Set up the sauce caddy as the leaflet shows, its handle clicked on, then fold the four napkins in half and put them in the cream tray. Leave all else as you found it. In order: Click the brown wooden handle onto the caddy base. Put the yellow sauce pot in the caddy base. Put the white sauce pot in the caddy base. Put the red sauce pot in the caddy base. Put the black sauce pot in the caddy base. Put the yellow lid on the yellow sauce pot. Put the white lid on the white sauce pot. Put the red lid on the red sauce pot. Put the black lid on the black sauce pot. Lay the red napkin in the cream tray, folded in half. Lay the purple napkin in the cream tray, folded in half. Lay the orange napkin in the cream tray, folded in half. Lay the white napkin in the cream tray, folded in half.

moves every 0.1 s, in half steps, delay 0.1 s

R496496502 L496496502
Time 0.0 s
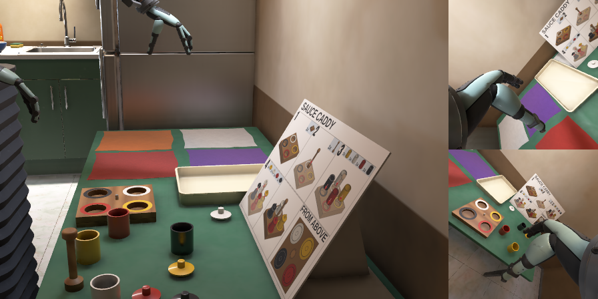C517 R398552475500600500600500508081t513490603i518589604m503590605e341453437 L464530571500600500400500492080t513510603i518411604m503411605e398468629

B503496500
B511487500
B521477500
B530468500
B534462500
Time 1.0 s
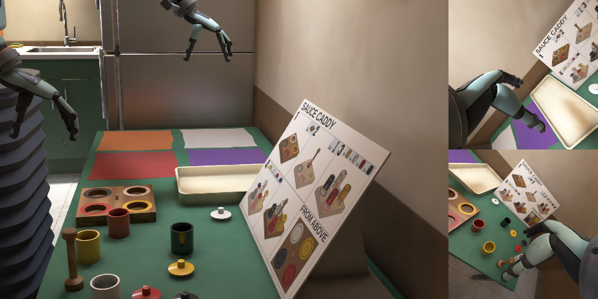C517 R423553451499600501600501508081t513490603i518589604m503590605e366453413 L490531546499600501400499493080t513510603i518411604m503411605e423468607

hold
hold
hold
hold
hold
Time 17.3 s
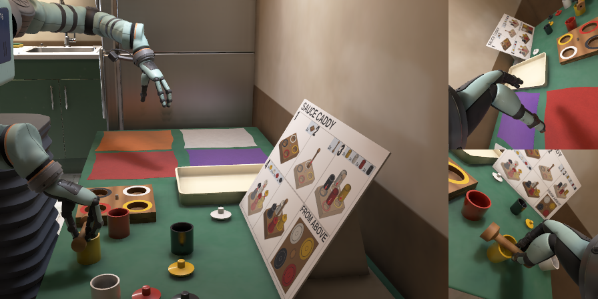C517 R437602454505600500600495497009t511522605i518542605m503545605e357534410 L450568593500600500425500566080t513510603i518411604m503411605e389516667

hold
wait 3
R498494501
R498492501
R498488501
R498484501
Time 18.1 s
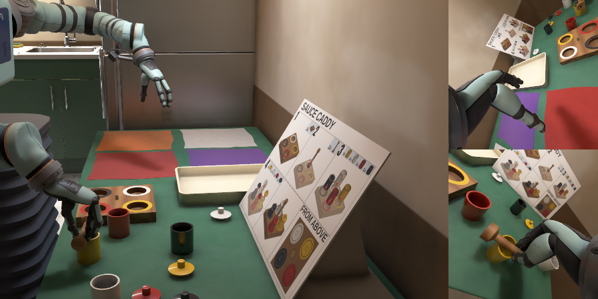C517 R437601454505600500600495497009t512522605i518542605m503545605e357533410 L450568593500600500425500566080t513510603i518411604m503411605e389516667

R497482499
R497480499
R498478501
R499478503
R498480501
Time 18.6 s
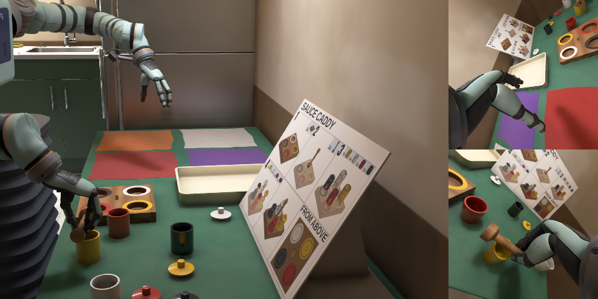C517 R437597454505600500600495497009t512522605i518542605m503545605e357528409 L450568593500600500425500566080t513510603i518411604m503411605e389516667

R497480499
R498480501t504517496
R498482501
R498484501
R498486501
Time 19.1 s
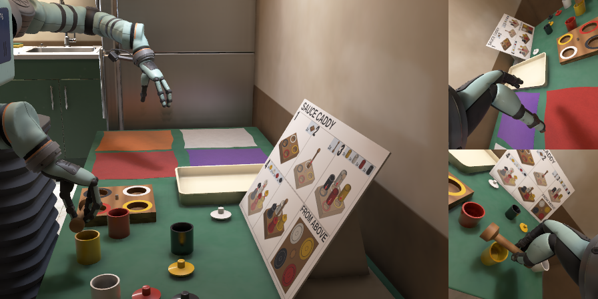C517 R437592454505600500600495497009t512522605i518542605m503545605e358524408 L450568593500600500425500566080t513510603i518411604m503411605e389516667

R498490501
hold
hold
R499494503498498496500
R503490505496494495500
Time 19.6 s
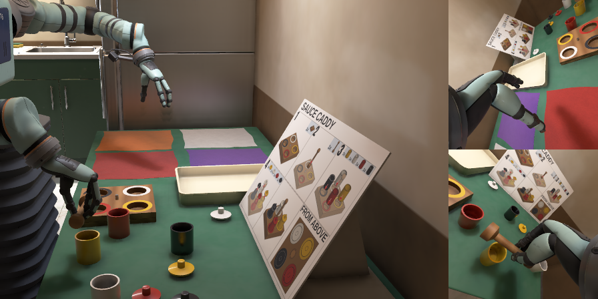C517 R437591454506600500600494498009t512522605i518543605m503545605e358523408 L450568593500600500425500566080t513510603i518411604m503411605e389516667

R504484509494492492500
R504480513490490489500
R505478515489486485500
R508476516488484484500
R508476516486486485500
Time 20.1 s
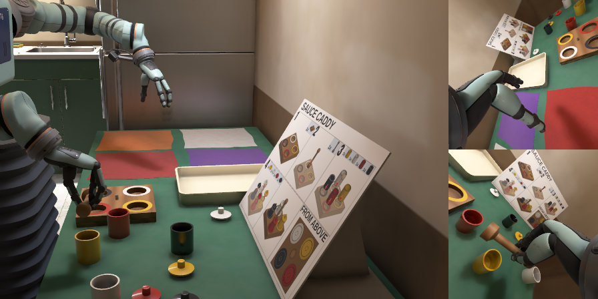C517 R439586457518598492598483510009t512522605i518543606m503545605e358525408 L450568593500600500425500566080t513510603i518411604m503411605e389516667

R507476519486486485500
R507478519488484484500
R505480520488484484500
R503482521488484484500t504517495m501498499
R504484522488484484500
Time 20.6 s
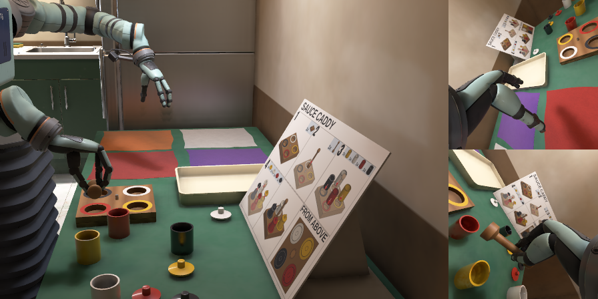C517 R442580463536592482591470529009t512522605i518543606m503545605e358528409 L450568593500600500425500566080t513510603i518411604m503411605e389516667

R500488524488484484500
R498492523488484484500
R498494523488486484500
R497496526486486485500
R497496526486484485500
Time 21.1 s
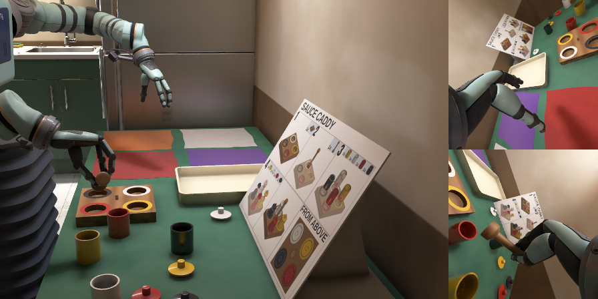C517 R443579469552582477580462546009t513523605i518543606m504545605e357535411 L450568593500600500425500566080t513510603i518411604m503411605e389516667

R497496526488484484500
R497498526488484484500
R495498527488484484500
R495496527488484484500e503512505
R497498526488484484500
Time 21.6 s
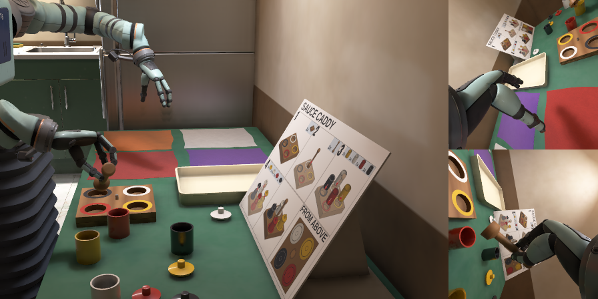C517 R443578477567570477566458563009t513523605i518543606m504545605e356540413 L450568593500600500425500566080t513510603i518411604m503411605e389516667

R497498526489484485500
R496498524487484486500
R498498523486484485500
R496498524488484484500
R496498524488484484500
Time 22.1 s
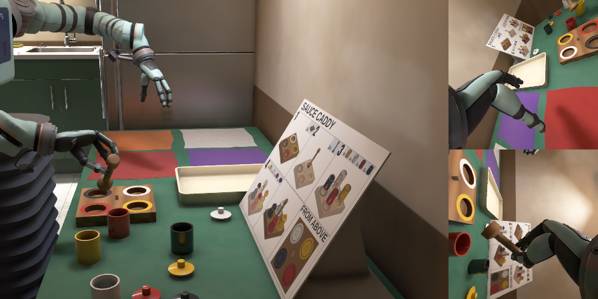C517 R443578484580556480549458577009t513523605i518544606m504545605e356544415 L450568593500600500425500566080t513510603i518411604m503411605e389516667

R497498526488484484500
R497498526488484484500
R498496523486484485500
R498498523486484485500
R498498523488484484500
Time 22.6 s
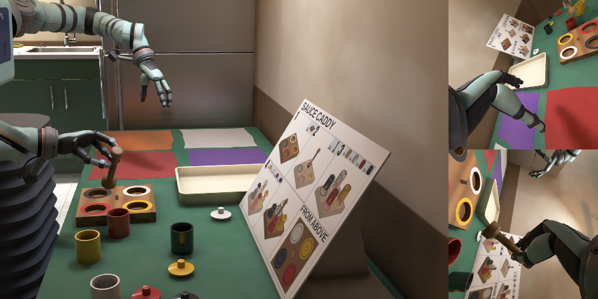C517 R443578491590541486530463588009t513523605i518544606m504545605e357548416 L450568593500600500425500566080t513510603i518411604m503411605e389516667

R496498524489484485500e512506503
R496498524488486484500e517504503
R497498526488484484500e512508506
R496498529486484485500
R492500530486484485500
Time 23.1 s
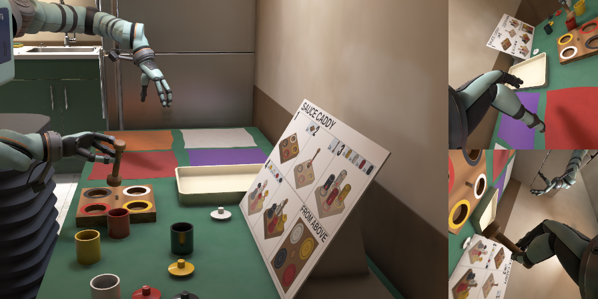C517 R443577499597525496511472595009t513523605i518544606m504545605e360550418 L450568593500600500425500566080t513510603i518411604m503411605e389516667

R490500534489484485500
R487502537488484484500
R483504544486484485500
R480504547486484485500
R479506548488484484500
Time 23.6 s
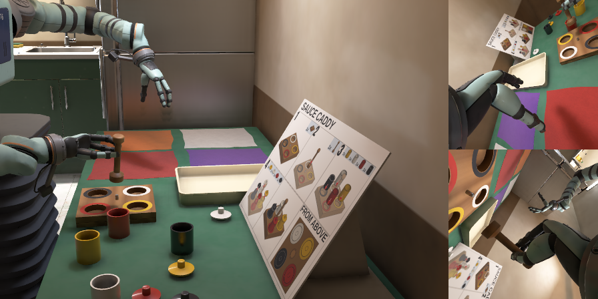C517 R439579511599510508493484598009t513523605i518544606m504545605e364555421 L450568593500600500425500566080t513510603i518411604m503411605e389516667

R479512545490486487500t502517495i499491496e519518517
R483520539490488489500
R490528525494492492500
R493532512496496497500
R495528504
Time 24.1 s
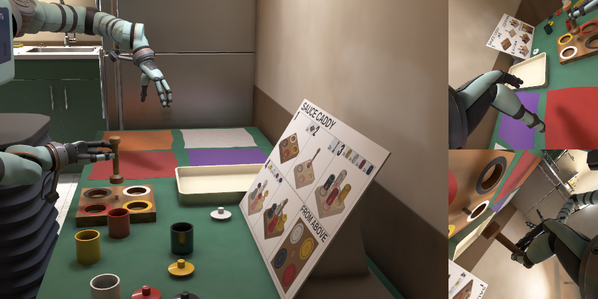C517 R436586519599504515485491598009t513523605i517543606m504545605e367560426 L450568593500600500425500566080t513510603i518411604m503411605e389516667

R497522499500498500500
R499510498
hold
R498498501
hold
R497498499
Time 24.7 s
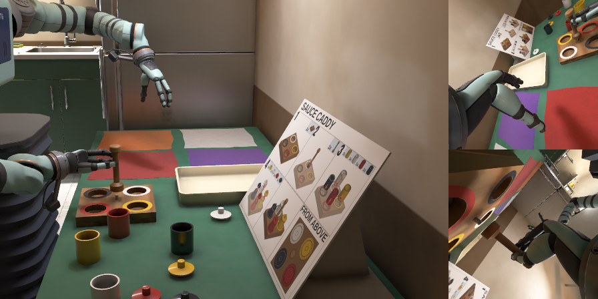C517 R436588519599504516484491598009t513523605i517543606m504545605e367561427 L450568593500600500425500566080t513510603i518411604m503411605e389516667

R497500499
R497502499497500499500
R497506499496500497500
R496508500496500497500
R496506500496500497500
R496502497
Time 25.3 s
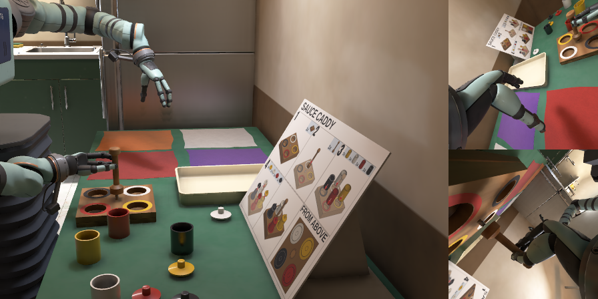C517 R436590519599502516484493599009t513523605i517543606m504545605e367561427 L450568593500600500425500566080t513510603i518411604m503411605e389516667

R499500498497500499500i500492497m500498500
hold
hold
R497496499
hold
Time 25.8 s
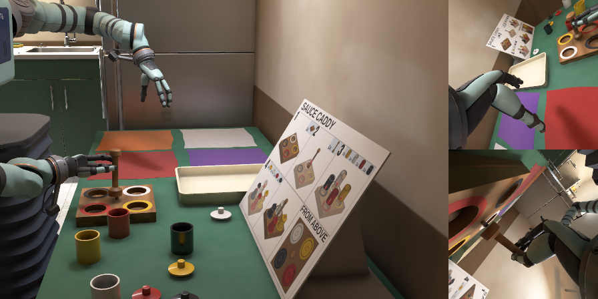C517 R436591518599502516484495599009t512523605i519543606m504546606e367561427 L450568593500600500425500566080t513510603i518411604m503411605e389516667

hold
R498498501502500499500
R498498501504500498500
R497496499504500498500
R497496499504500498500
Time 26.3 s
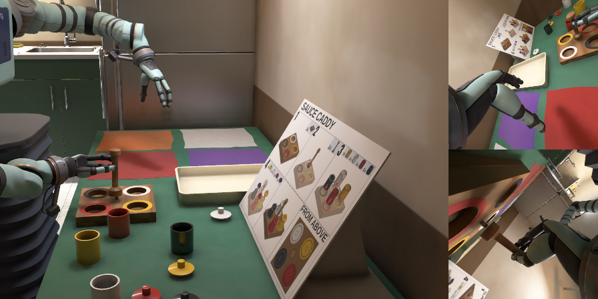C517 R436591518599501516484493598009t512523605i519543606m504546606e368561427 L450568593500600500425500566080t513510603i518411604m503411605e389516667

R497498499504500498500
R497498499504500498500t504517495i498493497m500496498
R498496501504500498500
R498496501504500498500
R499498498504500498500
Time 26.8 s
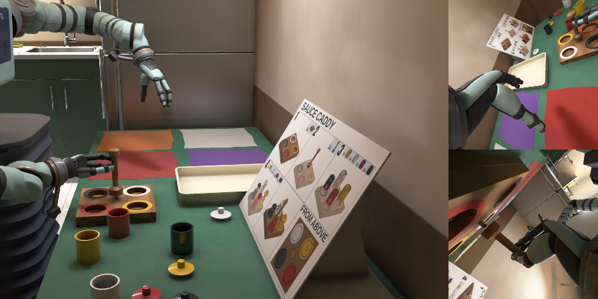C517 R435591518599499516484490598009t513523605i518543606m504546605e368561427 L450568593500600500425500566080t513510603i518411604m503411605e389516667

R499498498504500498500
hold
R498496501
hold
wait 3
R499496498497500499500
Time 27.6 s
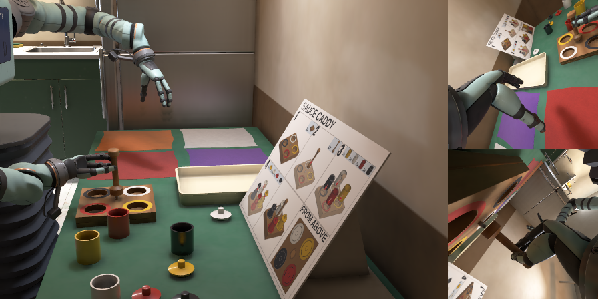C517 R436590518599498516484489598009t513523605i518543606m504545605e368562427 L450568593500600500425500566080t513510603i518411604m503411605e389516667

hold
R499498498498500501500
R498498496498500501500
R498498496497500499500
hold
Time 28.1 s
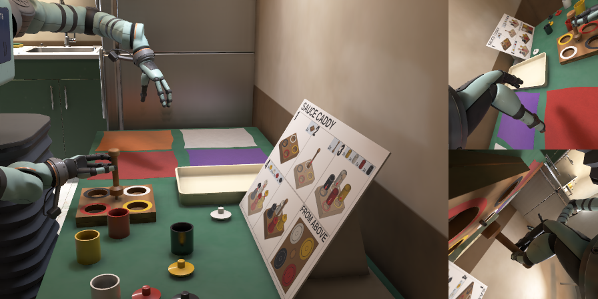C517 R436591518599498516484491598009t513523605i518543606m504545605e368561427 L450568593500600500425500566080t513510603i518411604m503411605e389516667

hold
R498498501
R498500501
hold
R497500499
R497502499
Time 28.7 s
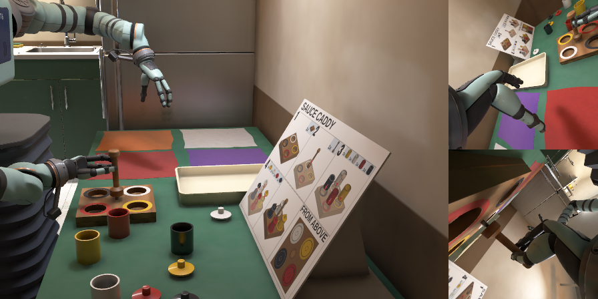C517 R436591518599498516484491598009t513523605i518543606m504545605e368561427 L450568593500600500425500566080t513510603i518411604m503411605e389516667

hold
R498500501
R498500501
R497502499
R497502499
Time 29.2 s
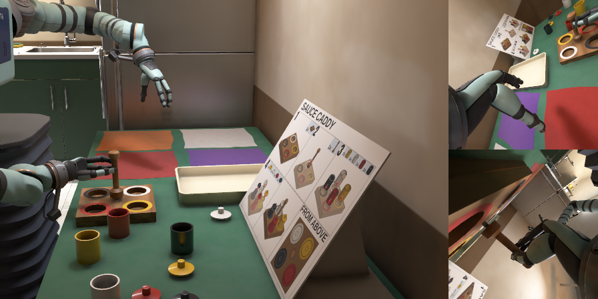C517 R436592518599498516484491598009t513523605i518544606m504546605e368561427 L450568593500600500425500566080t513510603i518411604m503411605e389516667

hold
hold
R500500500498500501500
R498500501496500502500
R498500501t502517495i499493497
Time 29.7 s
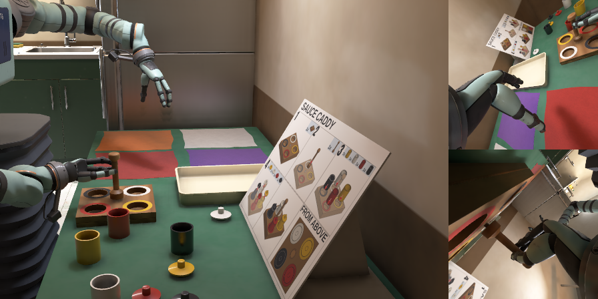C517 R436593518599499516484492598009t513523605i518544606m504545605e368562427 L450568593500600500425500566080t513510603i518411604m503411605e389516667

R498500501497500499500
R498502501496500500500
R498502501
R498500501
R498502501
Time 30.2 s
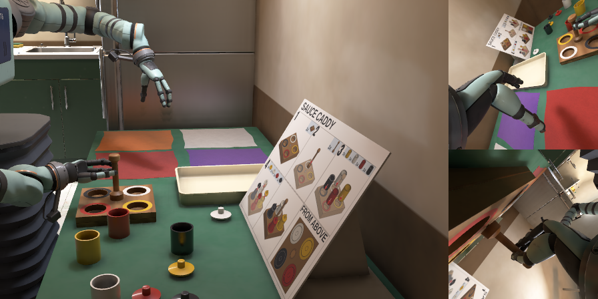C517 R436594518599500516484494599009t513523605i518544606m504546605e368562428 L450568593500600500425500566080t513510603i518411604m503411605e389516667

R498502501
R498502501
R499504498
R499504498
hold
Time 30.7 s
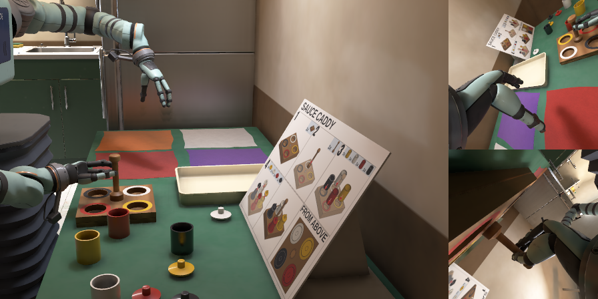C517 R436595518599499516484495599009t511523605i517544606m504546605e369562428 L450568593500600500425500566080t513510603i518411604m503411605e389516667

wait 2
R497504499
R497506499
R497506499t506517495i500492497m500497498
R497506499
R497506499
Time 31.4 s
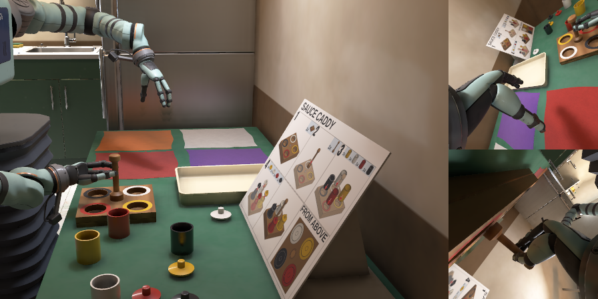C517 R436595519599499516484494599009t510523605i518544606m504546605e369563429 L450568593500600500425500566080t513510603i518411604m503411605e389516667

R497506499498500501500
R499504498
hold
Rt507517495i499493497
hold
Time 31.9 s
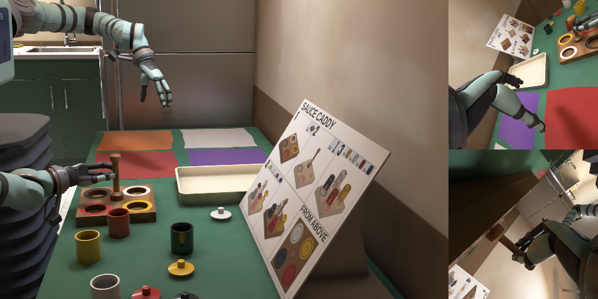C517 R436596518599499516484495599009t511523605i518544606m503545605e369563429 L450568593500600500425500566080t513510603i518411604m503411605e389516667

hold
R497500499t505513496i499495498m500498499
R497498499t502504499i500498500m500499500
R499496498t500499500i500501500m500501500
Rt500499500i500502501m500502500
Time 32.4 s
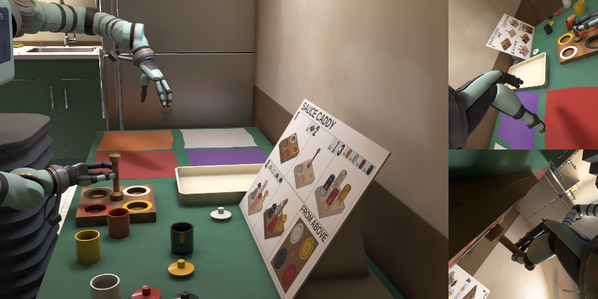C517 R436596518599500516484495599011t512521605i519544606m503546605e369563428 L450568593500600500425500566080t513510603i518411604m503411605e389516667

R497496499t500499500i500503501m500503500
Rt500499500m500503500
R497494499t500496500i500507500m500507500
R497492499t501492499i499512498m500512500
R498490501t501488499i499519499m500516500
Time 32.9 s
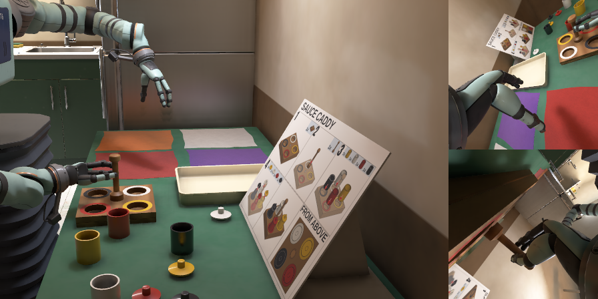C517 R436595518599500516484495599025t512516605i518551607m503556605e368562428 L450568593500600500425500566080t513510603i518411604m503411605e389516667

R498486501t501486499i500521498m500517500
R498480501t501491500
R497476499t500497500m500507500
R497468499t500502500
R497460499
